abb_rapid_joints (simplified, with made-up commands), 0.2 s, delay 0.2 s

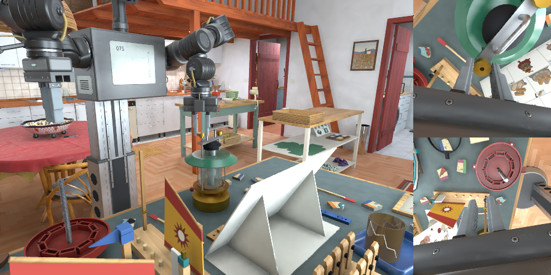R joints 132 54 -133 102 -78 21 35, 478 -449 402, 0 0 -100, -99 -10 0, 15. L joints 105 -7 -113 80 -68 19 119, 516 -13 296, 0 0 -100, 85 52 0, 27. Torso joints 900. Base. Camera 1078 -662 490, -62 75 -24, 77 64 0
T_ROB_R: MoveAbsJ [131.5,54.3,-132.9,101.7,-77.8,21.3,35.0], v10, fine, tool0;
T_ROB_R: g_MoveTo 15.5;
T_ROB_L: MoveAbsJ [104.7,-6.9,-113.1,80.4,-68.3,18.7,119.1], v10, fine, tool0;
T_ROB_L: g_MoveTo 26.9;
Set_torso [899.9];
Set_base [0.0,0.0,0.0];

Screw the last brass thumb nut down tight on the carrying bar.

T_ROB_R: MoveAbsJ [131.5,54.4,-133.0,101.7,-77.8,21.3,34.9], v10, fine, tool0;
T_ROB_L: MoveAbsJ [104.7,-7.0,-113.1,80.4,-68.3,18.8,119.2], v10, fine, tool0;
T_ROB_L: g_MoveTo 20.7;
Set_base [-0.1,0.0,0.0];
